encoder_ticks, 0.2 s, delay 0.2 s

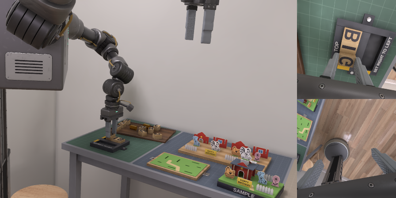R joints -30 143 53 109 -80 44 151, 449 -316 519, 0 0 -100, 0 -100 0, 110. L joints 67 55 -109 124 -64 -32 113, 322 334 43, 0 0 -100, -65 -76 0, 35. Torso joints 881. Base. Camera 174 -1099 548, 20 95 -23, 98 -19 7
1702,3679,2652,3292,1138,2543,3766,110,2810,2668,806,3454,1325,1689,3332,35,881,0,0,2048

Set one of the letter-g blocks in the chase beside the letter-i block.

1702,3679,2652,3292,1138,2543,3766,110,2793,2663,806,3431,1344,1682,3311,25,881,0,0,2048
